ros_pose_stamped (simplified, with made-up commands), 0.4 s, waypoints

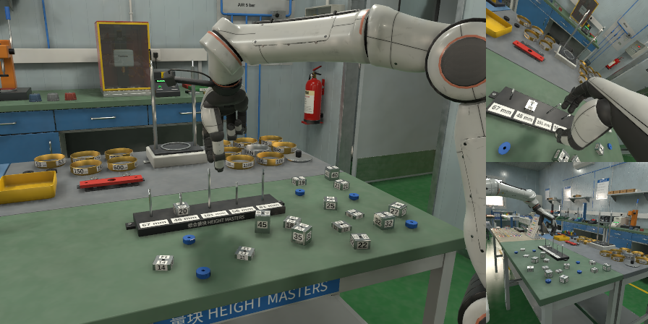R 631 241 950, -1 -5 -100, 97 -22 0, 50, tips 21 31 177, 34 102 178, 10 103 178, -14 57 94, -30 55 85. Base. Camera -243 532 1219, 89 -36 -29, -38 -93 1
pose: {position: {x: 0.6310, y: 0.2406, z: 0.9497}, orientation: {x: 0.782, y: 0.623, z: -0.019, w: 0.017}}
gripper: {position: 0.0504}
thumb: {thumb_x: 0.0212, thumb_y: 0.0306, thumb_z: 0.1767}
index: {index_x: 0.0339, index_y: 0.1019, index_z: 0.1781}
middle: {middle_x: 0.0095, middle_y: 0.1025, middle_z: 0.1783}
ring: {ring_x: -0.0139, ring_y: 0.0569, ring_z: 0.0939}
little: {little_x: -0.0301, little_y: 0.0554, little_z: 0.0847}
base: {forward: 0.0000, left: 0.0000, turn_left: 0.000}

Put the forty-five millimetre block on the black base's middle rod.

pose: {position: {x: 0.5769, y: 0.1710, z: 0.9159}, orientation: {x: 0.838, y: 0.545, z: -0.009, w: 0.002}}
gripper: {position: 0.0508}
thumb: {thumb_x: 0.0213, thumb_y: 0.0307, thumb_z: 0.1767}
index: {index_x: 0.0338, index_y: 0.1019, index_z: 0.1782}
ring: {ring_x: -0.0140, ring_y: 0.0569, ring_z: 0.0941}
little: {little_x: -0.0298, little_y: 0.0561, little_z: 0.0841}
